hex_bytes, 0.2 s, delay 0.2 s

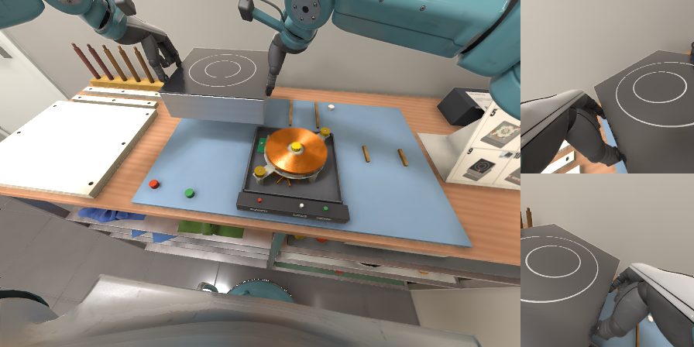R 22 227 442, -28 96 4, 16 0 99, 39, tips 9 11 124, 12 87 125, 7 44 73. L -221 227 471, 28 96 -3, -11 0 -99, 39, tips 10 -11 124, 12 -86 125, 6 -44 73. Base. Camera 392, 0 82 57, 100 0 0

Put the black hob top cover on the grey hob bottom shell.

6846D67908008008009AE80080080080080080080080080097F925871800800800977800800800800800800800800800800800800
